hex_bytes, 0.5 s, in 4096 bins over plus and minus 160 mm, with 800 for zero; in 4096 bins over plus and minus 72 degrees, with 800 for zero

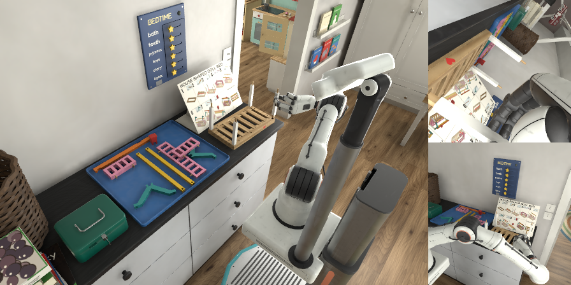R 377 910 1392, -72 1 70, -70 0 -72, 12, tips 21 51 176, 33 83 178, 8 84 177, -14 61 79, -31 59 72. Base. Camera 1086, 1 67 75, 100 -2 0

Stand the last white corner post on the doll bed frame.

8237FE81C7E97F9804FFF800800800800800800800800800800800800800800800800800800
